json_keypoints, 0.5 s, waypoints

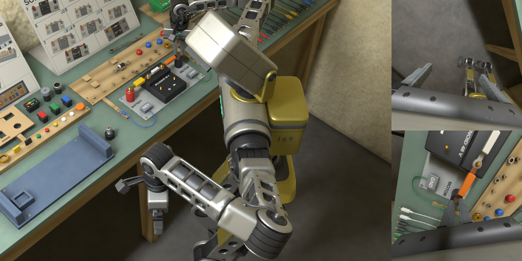R 217 -481 938, 1 0 -100, 99 -10 1, 12. L 293 312 1115, 0 0 -100, 0 -100 0, 110. Base. Camera 277 1031 2279, -6 -64 -76, -100 5 4
{"right": {"points": [216.3, -481.2, 1058.0, 201.1, -479.8, 937.9, 233.0, -483.1, 938.1]}, "left": {"points": [292.5, 312.1, 1235.0, 292.6, 247.0, 1115.0, 292.5, 377.0, 1115.0]}, "base": [0.0, 0.0, 0.000]}

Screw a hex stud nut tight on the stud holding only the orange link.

{"right": {"points": [216.1, -482.1, 1057.0, 213.9, -472.0, 937.0, 220.1, -491.1, 936.9]}, "left": {"points": [292.6, 311.9, 1235.1, 292.7, 246.8, 1115.1, 292.6, 376.8, 1115.1]}}
